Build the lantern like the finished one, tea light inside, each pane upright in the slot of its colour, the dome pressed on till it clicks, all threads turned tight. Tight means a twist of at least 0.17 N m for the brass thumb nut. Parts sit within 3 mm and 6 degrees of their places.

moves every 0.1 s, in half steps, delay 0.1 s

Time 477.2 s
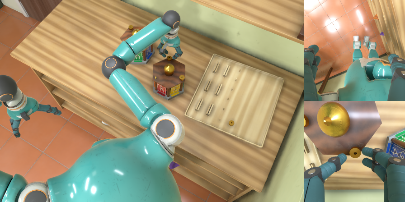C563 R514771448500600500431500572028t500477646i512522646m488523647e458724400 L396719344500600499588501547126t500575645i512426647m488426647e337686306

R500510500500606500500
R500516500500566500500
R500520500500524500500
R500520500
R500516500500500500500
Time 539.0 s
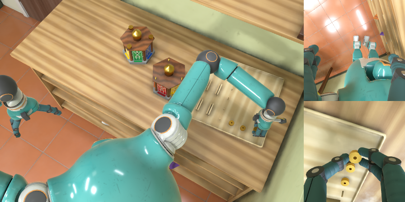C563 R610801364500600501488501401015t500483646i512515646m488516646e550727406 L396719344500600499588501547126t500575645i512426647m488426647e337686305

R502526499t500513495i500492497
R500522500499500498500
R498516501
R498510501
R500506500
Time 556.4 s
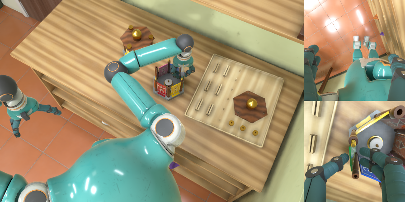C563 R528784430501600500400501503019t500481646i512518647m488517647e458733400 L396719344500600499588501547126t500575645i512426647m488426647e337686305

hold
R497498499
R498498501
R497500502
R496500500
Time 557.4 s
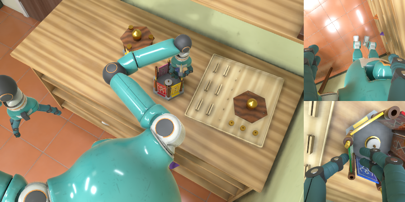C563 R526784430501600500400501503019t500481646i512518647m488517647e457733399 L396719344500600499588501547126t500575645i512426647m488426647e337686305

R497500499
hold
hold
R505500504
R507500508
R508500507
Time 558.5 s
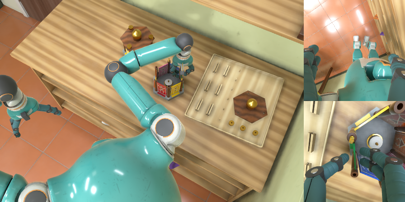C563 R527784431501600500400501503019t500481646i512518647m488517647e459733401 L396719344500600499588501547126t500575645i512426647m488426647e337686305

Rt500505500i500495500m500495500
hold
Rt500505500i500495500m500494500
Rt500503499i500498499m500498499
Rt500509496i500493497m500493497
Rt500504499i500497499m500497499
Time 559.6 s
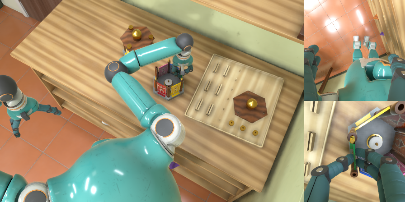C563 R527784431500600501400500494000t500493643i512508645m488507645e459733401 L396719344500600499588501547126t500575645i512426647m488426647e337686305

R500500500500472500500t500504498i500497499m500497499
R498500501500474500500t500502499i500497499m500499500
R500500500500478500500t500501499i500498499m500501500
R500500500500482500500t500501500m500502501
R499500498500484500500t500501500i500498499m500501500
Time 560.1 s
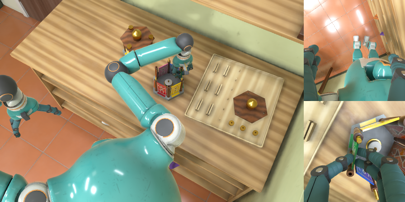C563 R527784431500600500403500475001t500491644i512511646m488507645e459733401 L396719344500600499588501547126t500575645i512426647m488426647e337686305

R499502498500486500500t500500501i500498500m500501501
R500502500500486500500
R500502500500488500500i500499500m500501501
Rt500501499
Rt500501499m500501500
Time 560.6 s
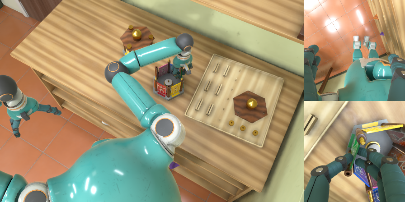C563 R527784431500600501406500465004t500489646i512512647m488509646e459733401 L396719344500600499588501547126t500575645i512426647m488426647e337686305

hold
hold
Rt500501500
hold
R501500502
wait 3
R502500499
hold
R502500499500504500500
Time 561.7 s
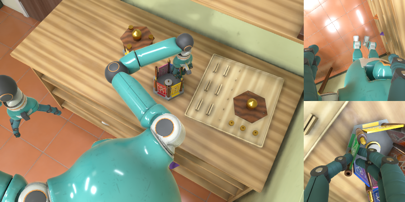C563 R527784431500600500406500465005t500488646i512512647m488509646e459733401 L396719344500600499588501547126t500575645i512426647m488426647e337686305

R500500500499506498500
R500500500499508498500
R500500500500508500500
R500500500500510500500
R500500500500512500500
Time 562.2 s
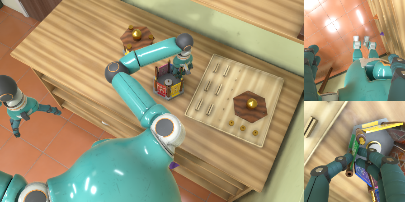C563 R528784431501600500404501473004t500489646i512512647m488509646e459734401 L396719344500600499588501547126t500575645i512426647m488426647e337686305

R501500502500512500500
R501500502500512500500
R500500500500516500500
R502500499500518500500m500501500
R502500499500518500500
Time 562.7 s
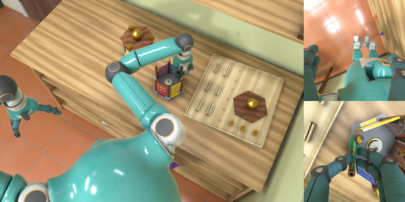C563 R528784431501600500401501486004t500489645i512511646m488509646e459733401 L396719344500600499588501547126t500575645i512426647m488426647e337686305

R500500500500518500500
hold
Rt500499500m500501500
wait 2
Rt500499500
hold
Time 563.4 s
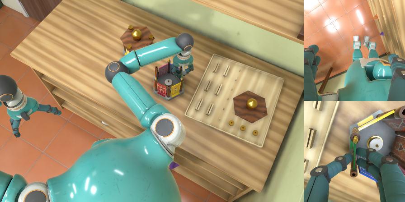C563 R528784431501600500400501494006t500488645i512511646m488511646e459733401 L396719344500600499588501547126t500575645i512426647m488426647e337686305

Rt500494500i500505500m500505500
R500498500t500495500
R500494500
R500486500
R500480500
R500472500
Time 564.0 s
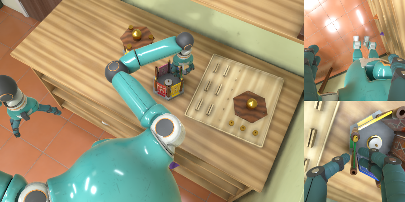C563 R528780431501600500400501494015t500483645i512515646m488516646e459732401 L396719344500600499588501547126t500575645i512426647m488426647e337686305

R500468500500498500500
R497470499500490500500
R490476494500480500500
R472480484500464500500
R453486472500448500500
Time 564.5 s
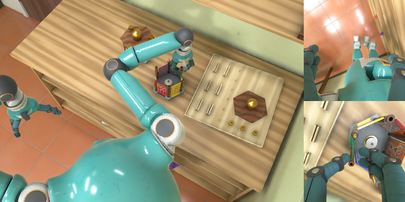C563 R525774430501600500402501478015t500483645i512516646m488516646e457728399 L396719344500600499588501547126t500575645i512426647m488426647e337686305

R439490463500436500500
R432496459498430501500
R431502457498428501500
R436508461498432501500e448500438
R453512472500446500500e462498450
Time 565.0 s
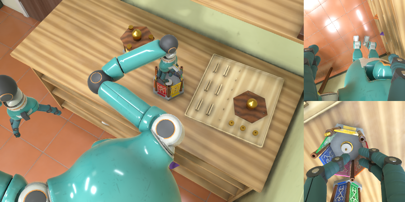C563 R506774418500600500438500421015t500483645i512516646m488516646e442728384 L396719344500600499588501547126t500575645i512426647m488426647e337686305

R471514482500464500500e476494467
R488510491498484501500e491494484
hold
hold
R500502500500500500500
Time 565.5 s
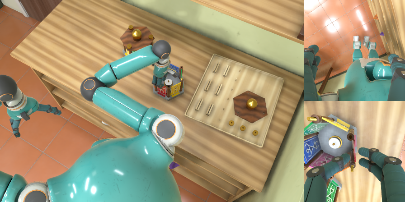C563 R504776416500600500447500415015t500483645i512516646m488516646e439727379 L396719344500600499588501547126t500575645i512426647m488426647e337685305

R498502501t500505500i500496500m500496500
R493506504t500504498i500497499m500497499
R491512505t500501500i500499500m500499500
R495516503t500502499i500499499m500498499
R498520501t500510497i500493498m500493498
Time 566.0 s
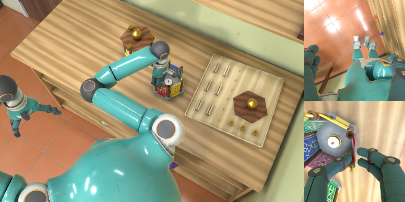C563 R502778417500600500448500415010t500486645i512513646m488513646e439729379 L396719344500600499588501547126t500575645i512426647m488426647e337685305

R502522499t500502501i500498501m500498501
R503520501500498500500t500505498i500496499m500496499
R502518503500494500500t500496502i500502501m500502501
R502516503500490500500i500501501m500501501
R502512503500484500500t500496502
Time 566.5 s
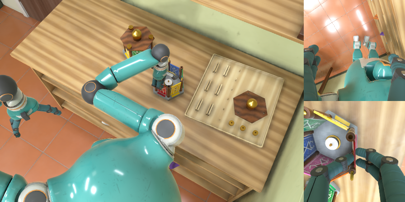C563 R503783417500600500451500413004t500489645i512511646m488510646e439732379 L396719344500600499588501547126t500575645i512426647m488426647e337685305

R502506503503480501500t500498501
R502504503501478502500
R501502502500478500500
R501500502500478500500
R501500502500480500500
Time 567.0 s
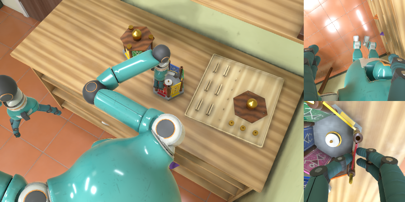C563 R503784418499600501469500405006t500488646i512511647m488511647e440733379 L396719344500600499588501547126t500575645i512426647m488426647e337685305

R500500500500484500500
R500500500500484500500
R500500500500486500500
R500500500500490500500e497494499
Rt500501500
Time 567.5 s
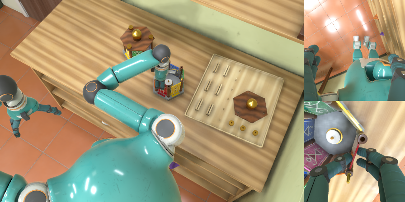C563 R503784418499600500483500402007t500487646i512511647m488511647e440733380 L396719344500600499588501547126t500575645i512426647m488426647e337686305

R500500500500498500500
hold
hold
R499500498500496500500t500501499i500499499
R498500497500492500500
R498500497500492500500
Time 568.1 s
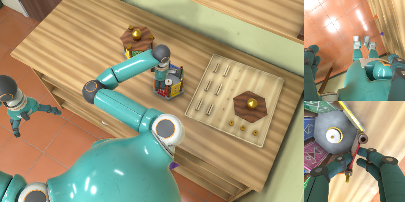C563 R503784418499600500486500401007t500488645i512512647m488511647e439733379 L396719344500600499588501547126t500575645i512426647m488426647e337686305

R499500498500492500500
hold
Ri500497499
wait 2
Rt500502500
Ri500497499
R501500502500502500500
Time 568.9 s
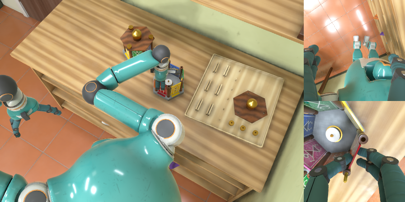C563 R503784418499600500490500401007t500487646i512512647m488511647e439733379 L396719344500600499588501547126t500575645i512426647m488426647e337686305

R501500502500506500500
R500500500500510500500t500502499i500496499
R500500500500510500500
R500500500500508500500
R500500500500508500500
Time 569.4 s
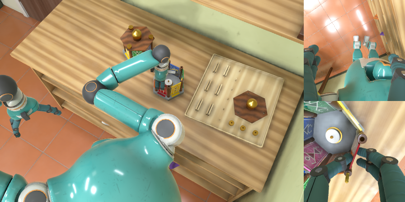C563 R503784418499600500482500402006t500488646i512511647m488511647e439733379 L396719344500600499588501547126t500575645i512426647m488426647e337686305

R500500500500510500500
R500500500500510500500
R501500502500510500500
R501500502500510500500
R500500500500512500500
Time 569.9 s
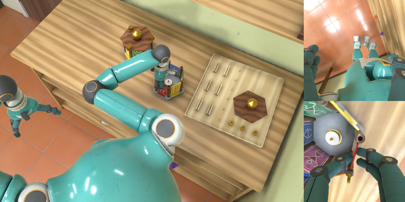C563 R503784418499600500472500404005t500488645i512510646m488511647e440733380 L396719344500600499588501547126t500575645i512426647m488426647e337686305

R500500500500516500500
R500500500500520500500
R500500500500520500500i500499500
R500500500500512500500
hold
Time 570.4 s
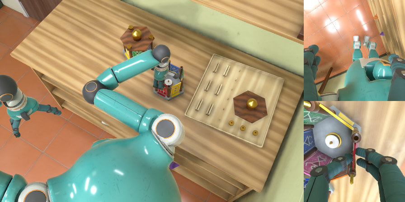C563 R503784418499600501459500409005t500488645i512510646m488511647e440733379 L396719344500600499588501547126t500575645i512426647m488426647e337686305

Rt500499500i500501500
hold
Rt500495500i500505500m500504500
Rt500495500i500506500m500505500
R500498500
hold
R500498500
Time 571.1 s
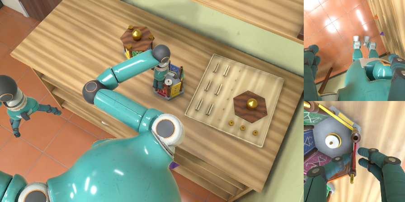C563 R503784418499600501459500409015t500483645i512516646m488516647e439733379 L396719344500600499588501547126t500575645i512426647m488426647e337686305

R500492500
R500484500
R500474500
R501466502500502500500
R502462503
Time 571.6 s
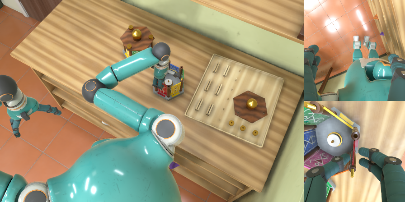C563 R503778418499600501458500409015t500483645i512516646m488516647e440730380 L396719344500600499588501547126t500575645i512426647m488426647e337686305

R504460507499502498500
R512462516499504498500e510468517
R522468529500506500500
R535486549500508500500
R548504567500510500500
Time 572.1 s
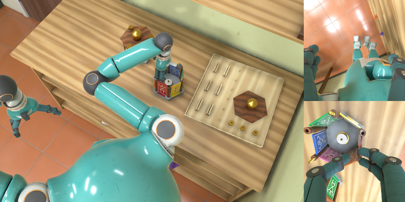C563 R508770425500600500454500411015t500483645i512516646m488516647e444723387 L396719344500600499588501547126t500575645i512426647m488426647e337686305

R557518578500510500500
R555522579500510500500
R540522558500508500500
R524518533
R509508511502502499500
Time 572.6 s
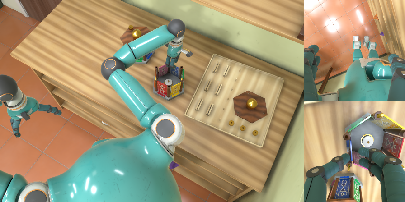C563 R520775442500600499448499415015t500483645i512516646m488516647e458726400 L396719344500600499588501547126t500575645i512426647m488426647e337686305

R502502503
hold
hold
R495506503t500504500i500496500m500495500
R491512505503500501500i500495500
R495516503t500501500i500499500m500499500
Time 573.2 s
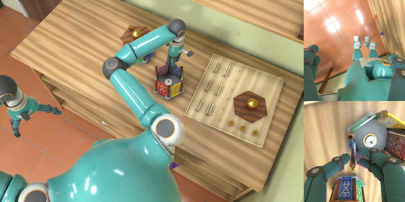C563 R519776442500600500447500415012t500485645i512514646m488514647e458727400 L396719344500600499588501547126t500575645i512426647m488426647e337686305

R498518501t500506498i500495498m500495498
R500520500t500501500i500499500m500499500
R500520500t500507498i500494499m500493498
R500520500500496500500t500512495i500490497m500489496
R501516502500490500500t500498501i500501501m500500501
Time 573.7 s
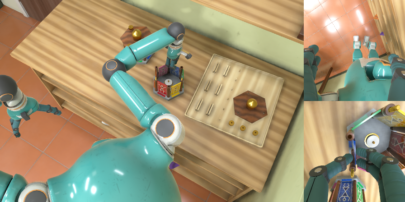C563 R519781443500600501448501415001t500491644i512509646m488509646e457730400 L396719344500600499588501547126t500575645i512426647m488426647e337686305

R502514503500484500500m500504501
R503514505500480500500
R503506505500476500500
R502500503500474500500m500501500
R501500502500474500500
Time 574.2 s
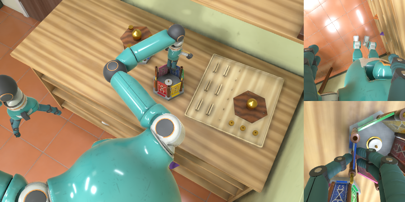C563 R520784444500600501464501407006t500488645i512511647m488511646e458731401 L396719344500600499588501547126t500575645i512426647m488426647e337686306

R500500500500476500500
R500500500500476500500
R500500500500478500500
R500500500500482500500t500501500
R500500500500484500500
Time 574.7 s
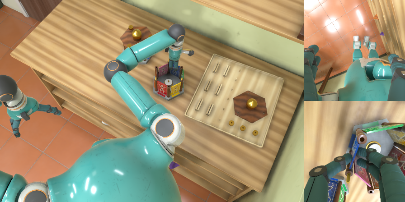C563 R520784444500600501485501401007t500487645i512512647m488511646e458731401 L396719344500600499588501547126t500575645i512426647m488426647e337686305

Ri500499499
hold
Ri500498499
hold
Ri500497499
Rt500502500
hold
R500500500500502500500
R500500500500506500500i500497499e499492498
